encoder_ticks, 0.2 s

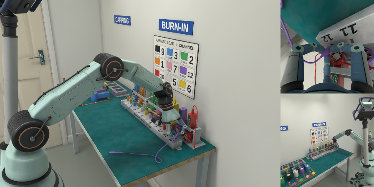R joints -7 45 70 -30 54 -3, 620 -23 51, 11 -38 -92, 89 45 -8, 17, tips 0 -17 132, 15 8 131, -13 8 132. Torso joints 208. Base. Camera -26 -803 683, 45 81 -37, 87 -49 -1
1972,2562,2848,1704,2663,2011,17,0,-17,132,15,8,131,-13,8,132,208,0,0,2048

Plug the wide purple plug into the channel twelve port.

1980,2566,2850,1711,2642,2004,1,0,-13,131,13,7,130,-9,3,130,208,0,0,2048
